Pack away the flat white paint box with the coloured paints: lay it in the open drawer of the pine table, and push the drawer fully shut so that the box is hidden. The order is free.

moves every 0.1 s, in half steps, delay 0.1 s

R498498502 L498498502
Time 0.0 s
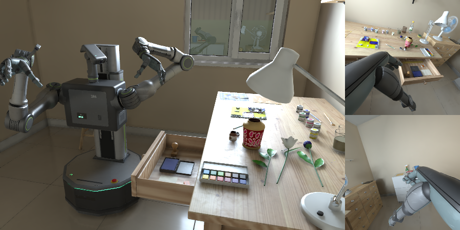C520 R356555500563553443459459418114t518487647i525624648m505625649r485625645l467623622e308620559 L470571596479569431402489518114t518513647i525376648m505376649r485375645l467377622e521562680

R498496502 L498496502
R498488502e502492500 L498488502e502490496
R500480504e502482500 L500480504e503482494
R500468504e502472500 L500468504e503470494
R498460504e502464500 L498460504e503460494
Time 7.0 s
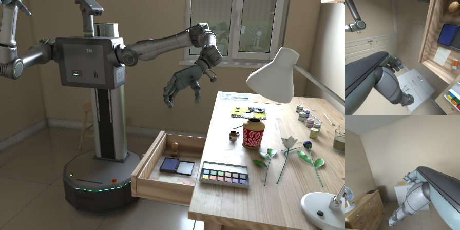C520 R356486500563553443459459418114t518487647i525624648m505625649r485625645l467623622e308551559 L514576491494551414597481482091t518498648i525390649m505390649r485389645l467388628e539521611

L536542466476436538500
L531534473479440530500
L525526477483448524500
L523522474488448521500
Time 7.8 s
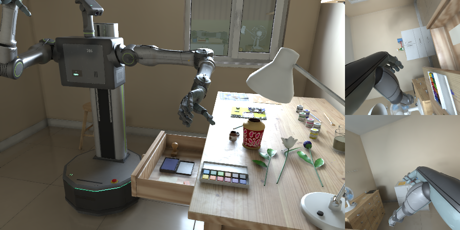C520 R356486500563553443459459418114t518487647i525624648m505625649r485625645l467623622e308551559 L528590477544541420582518554091t518498648i525390649m505390649r485389645l467388628e543557614

L515518441511456513500
L515518435515460512500
L516516427519460512500
L519516422521460512500
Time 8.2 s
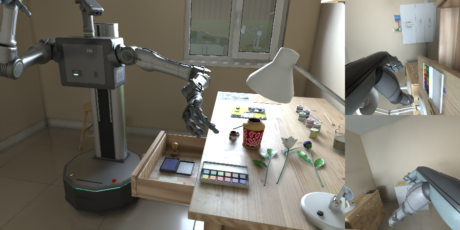C520 R356486500563553443459459418114t518487647i525624648m505625649r485625645l467623622e308551559 L533596466559552438562519576091t518498648i525390649m505390649r485389645l467388628e534577599

L517514419523460513500
L517512423523462513500
L514510425525464513500
L516514431523468511500
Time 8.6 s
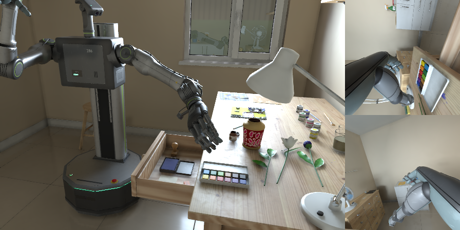C520 R356486500563553443459459418114t518487647i525624648m505625649r485625645l467623622e308551559 L539602452566567466537510592091t518498648i525390649m505390649r485389645l467388628e518584576

L519534440521474508500
L521552452515478506500
L520558468510486503500
L514548481
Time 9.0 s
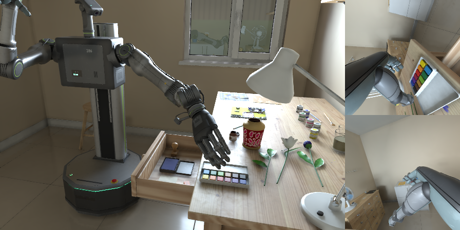C520 R356486500563553443459459418114t518487647i525624648m505625649r485625645l467623622e308551559 L542612443566573484523500597091t518498648i525390649m505390649r485389645l467388628e503582560

L509526495
L504506500
hold
hold
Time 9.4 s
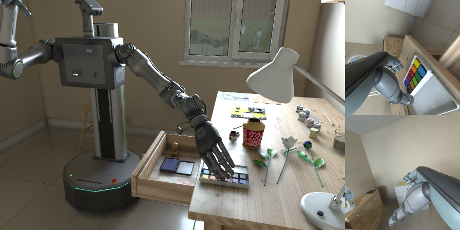C520 R356486500563553443459459418114t518487647i525624648m505625649r485625645l467623622e308550559 L544616442566573484523500597091t518498648i525390649m505390649r485389645l467388628e501583558

hold
L498494502
hold
L498492504
L498490504
hold
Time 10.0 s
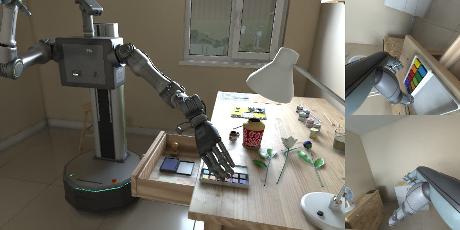C520 R356486500563553443459459418114t518487647i525624648m505625649r485625645l467623622e308551559 L544615442567573484523500597091t518498648i525390649m505390649r485389645l467388628e501583559

hold
L498494504
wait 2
L500496504
L500500504
L500504504
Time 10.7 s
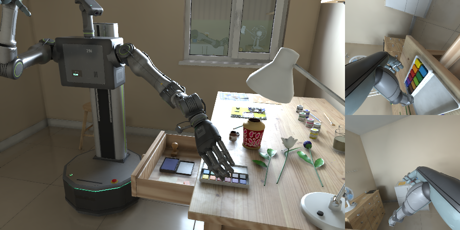C520 R356486500563553443459459418114t518487647i525624648m505625649r485625645l467623622e308551559 L544615442567573484523500597091t518498648i525390649m505390649r485389645l467388628e502583559

L500508504
L500510504
L500510504
L500510504
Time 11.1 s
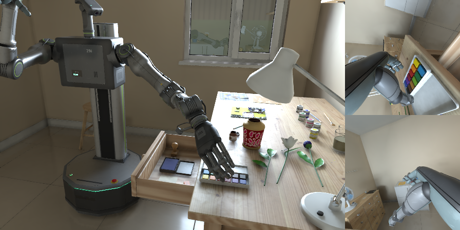C520 R356486500563553443459459418114t518487647i525624648m505625649r485625645l467623622e308551559 L544617443567573484523500597091t518498648i525390649m505390649r485389645l467388628e501584559

L500510504
L500510504
L498510504
L498510504
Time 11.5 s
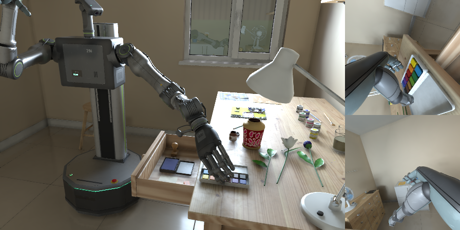C520 R356486500563553443459459418114t518487647i525624648m505625649r485625645l467623622e308551559 L544620443567573484523500597091t518498648i525390649m505390649r485389645l467388628e501585559

L498510504
L498510504
L500510502
L500510502
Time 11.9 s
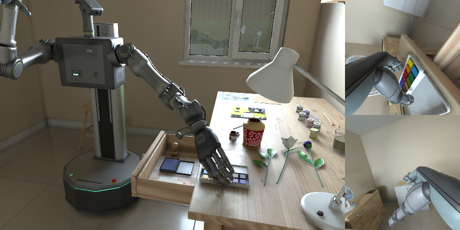C520 R356486500563553443459459418114t518487647i525624648m505625649r485625645l467623622e308550559 L544622443567573484523500597091t518498648i525390649m505390649r485389645l467388628e500586559

L500510502
L498510504i500500501
L498496504i501500501
hold
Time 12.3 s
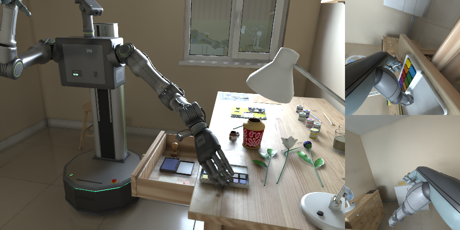C520 R356486500563553443459459418114t518487647i525624648m505625649r485625645l467623622e308551559 L544623443567573484523501597090t517499648i524390649m505390649r485389645l467388628e500586559

hold
hold
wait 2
Lt500498500i501499500m500501500r500501500l500505502
Lt500494500i501503500m500504500r500504500l500510502
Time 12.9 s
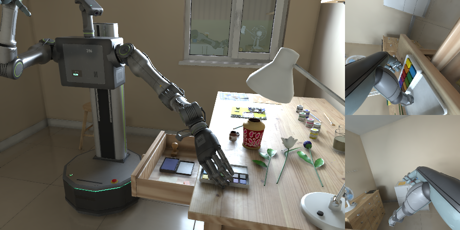C520 R356486500563553443459459418114t518487647i525624648m505625649r485625645l467623622e308551559 L544623443567573484523501597090t518498648i524391650m505390649r485390645l467389628e500586559

Lt500491500i501506500m500508500r500508500l500513502
Lt500489500i500510500m500510500r500510500l500512500
Lt500489500i500511500m500511500r500511500l500505500
Lt500489500i500511500m500511500r500511500l500504500
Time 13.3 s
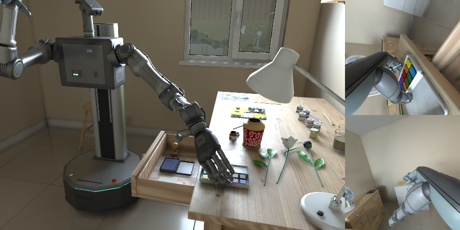C520 R356486500563553443459459418114t518487647i525624648m505625649r485625645l467623622e308551559 L544623442567573484523501597073t518488648i524397649m505399649r485399645l468404630e500586559

Lt500496500i501511500m500505500r500505500l500503500
Lt500503500i501500500m500505500r500505500
Lt500495500i500502500m500501500r500502500l499500500
Lt501482498i500506499m500503499
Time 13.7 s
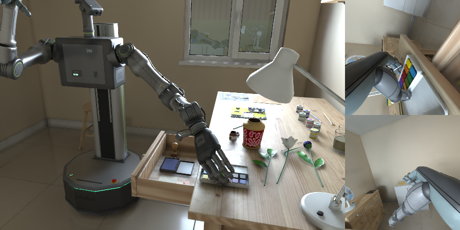C520 R356486500563553443459459418114t518487647i525624648m505625649r485625645l467623622e308551559 L544623442567573484523501597063t518486648i525402649m505407649r485407645l468407630e500586559

Lt502472496i500512499m500504499
L500492504t502473495i500514498m500506498
L500482504t502473495i500517498m500510498r500502500l500502500
L496468504t502474495m500511498r500503500l500503500
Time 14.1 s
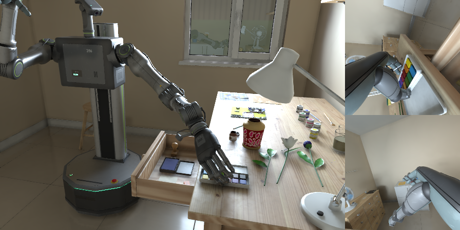C520 R356486500563553443459459418114t518487647i525624648m505625649r485625645l467623622e308551559 L544623443566573484523500597060t518481648i525401649m505405649r485409645l467406630e500586559

L491452505
L483450506
L477458507
L479472508
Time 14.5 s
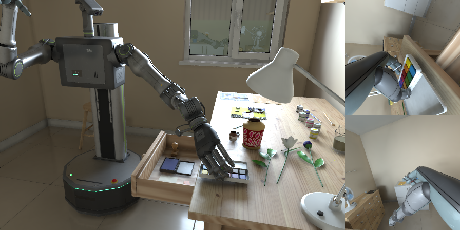C520 R356486500563553443459459418114t518487647i525624648m505625649r485625645l467623622e308550559 L542616443567573484523501597060t519481648i525402649m505406649r485411645l467409630e502585560

hold
L496492504
hold
hold
hold
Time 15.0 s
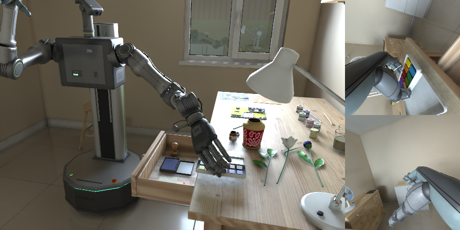C520 R356486500563553443459459418114t518487647i525624648m505625649r485625645l467623622e308550559 L540614443567573484523500597060t519481648i525402649m505406649r485411645l467409630e502585560

hold
hold
L496496504t500474495m501511498
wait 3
L479496526502502500500
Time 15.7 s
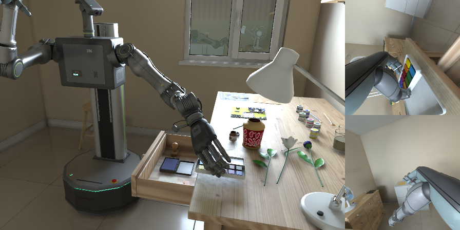C520 R356486500563553443459459418114t518487647i525624648m505625649r485625645l467623622e308550559 L540614443567573484523500597060t518481648i525402649m505406650r485411645l467409630e502585560

L458496552502504500500
L437496575502506498500
L428494588502508498500
L421494596504508498500
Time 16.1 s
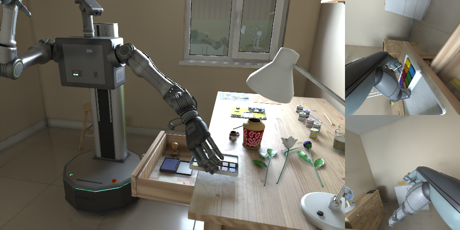C520 R356486500563553443459459418114t518487647i525624648m505625649r485625645l467623622e308550559 L531614454566573482526500597060t518481648i525402649m505406650r485411645l467409630e509591570

L418496599504510498500
L416498599506508499500
L416498601506508499500
L414498599506508499500
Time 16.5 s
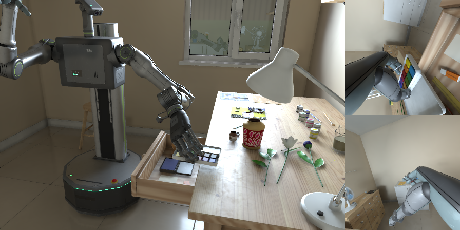C520 R356486500563553443459459418114t518487647i525624648m505625649r485625645l467623622e308551559 L518614469566572480531498595060t518481648i525402649m505406650r485411645l467409630e516596582

L416504599506508499500
L428532586504508500500
L442564572504506500500
L465596546
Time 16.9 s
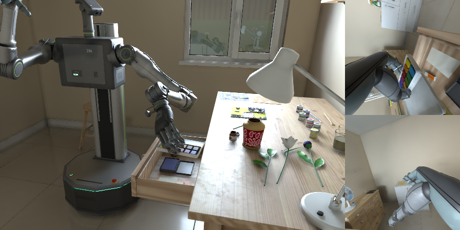C520 R356486500563553443459459418114t518487647i525624648m505625649r485625645l467623622e308551559 L503619486565572477537496593060t518481648i525402649m505406650r485411645l467409630e518602592

L483612524
L497614510
L500606504502500500500
L502584504
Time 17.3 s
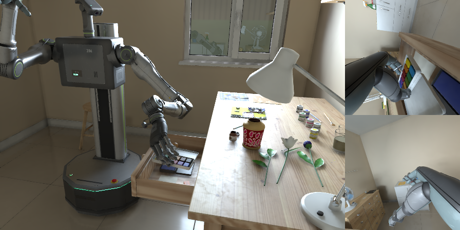C520 R356486500563553443459459418114t518487647i525624648m505625649r485625645l467623622e308551559 L501639489565573478537495593060t518481648i525402649m505406650r485411645l467409630e511616599

L500564504
L500540504
L500524502
hold
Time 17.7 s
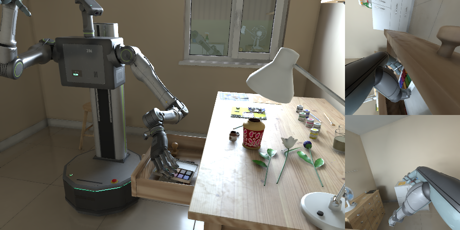C520 R356486500563553443459459418114t518487647i525624648m505625649r485625645l467623622e308551559 L501649489565573478537494593060t518481648i525402649m505406650r485411645l467409630e507621601

hold
Lt502474495m500511497
hold
hold
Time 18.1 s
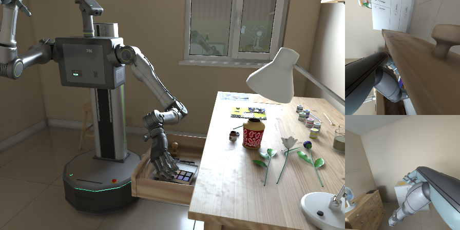C520 R356486500563553443459459418114t518487647i525624648m505625649r485625645l467623622e308551559 L501649489565573478537495593060t518481648i525402649m505406649r485411645l467409630e507621602

Lt501485498i500509500m500506499
L500498502t500499500i500501500m500501500
L500496502t500501500i500499500m500499500r500499500l500499500
hold
L500492502t500501500i500499500m500498500r500498500l500498500
L500486502r500498500l500498500
L498460504t500504500i500496500m500494500r500495500l500495500
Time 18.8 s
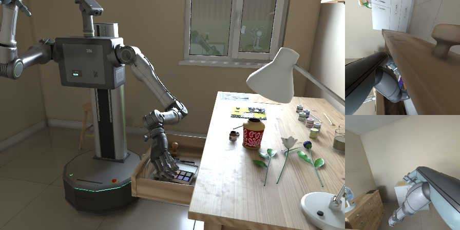C520 R356486500563553443459459418114t518487647i525624648m505625649r485625645l467623622e308551559 L501649489565573478537494593064t518483648i525399649m505404649r485410645l467407630e507621601

L498430504t500509500i500492500m500492500r500489500l500491500
L493400505t500512500i500490500m500490500r500485500l501489500
L489386507496498502500t500512500i500490500m500490500r500485500l501489499
L466396518485492504500t500511500i500490500m500490500r500487500l501491498
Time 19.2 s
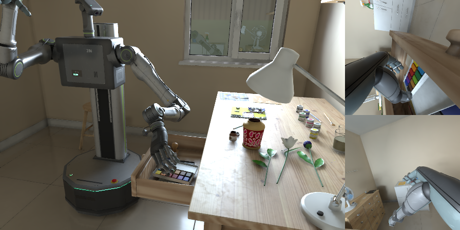C520 R356486500563553443459459418114t518487647i525624648m505625649r485625645l467623622e308551559 L501637490565573478537495593083t518493648i525390649m505395649r485396645l467396630e513613598

L442418532475486507500t500511500i500490500m500489500r500488500l499489496
L421442541469480511500t500511500i500495500m500489500r500489500l499490495
L412458544464478512500t500508500i500495499m500492500r500492500l499491496
L411470542464476512500
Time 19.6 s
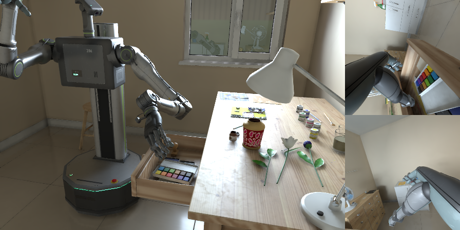C520 R356486500563553443459459418114t518487647i525624648m505625649r485625645l467623622e308551559 L488622495563572471528514595112t517509648i525379649m504380650r485379645l467384626e508618598

L411476540464476512500i500498500
L414484533466474512500
L415492525468472513500i500502501
L420504515470468513500i500501500
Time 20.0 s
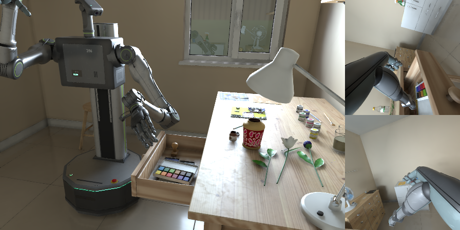C520 R356486500563553443459459418114t518487647i525624648m505625649r485625645l467623622e308551559 L475619500562571466514533593114t518510648i525378649m504379649r485378645l467380624e485635600

L425516508470468513500
L434532501470468513500
L440544495470468513500
L447556492469468511500
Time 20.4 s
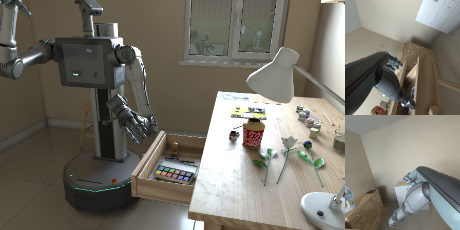C520 R356486500563553443459459418114t518487647i525624648m505625649r485625645l467623622e308551559 L462623501562570465489552585114t518510648i525379649m504379649r485378645l467380624e456647605

L449562490469468509500
L453570489469468509500
L455574487467470508500
L459578485467470508500
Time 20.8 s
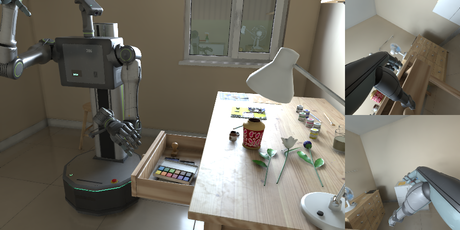C520 R356486500563553443459459418114t518487647i525624648m505625649r485625645l467623622e308551559 L454635498565567465470566569114t518510648i525379649m504379649r485378645l467380624e435650611

L464582484467472506500
L470586484465472506500
L476588483465472506500
L482586484465474506500
